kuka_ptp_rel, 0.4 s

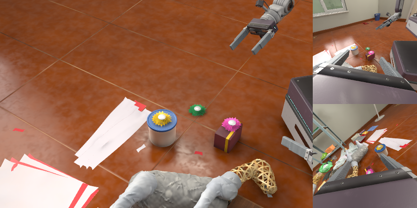R joints 63 57 129 85 69 16, 386 -287 348, 78 53 -35, 41 -84 -35, 110. L joints 48 53 91 52 89 10, 412 270 429, 26 -89 -39, -94 -13 -32, 110. Torso joints 98. Camera 905 930 1287, -10 -72 -69, -98 17 -4

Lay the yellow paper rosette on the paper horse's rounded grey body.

R: PTP_REL {A1 0.16, A2 1.22, A3 -0.57, A4 0.09, A5 -0.05, A6 -0.69}
L: PTP_REL {A1 0.02, A2 0.54, A3 0.15, A4 0.00, A5 -0.42, A6 -0.56}
SET_torso({t1 -37.0})
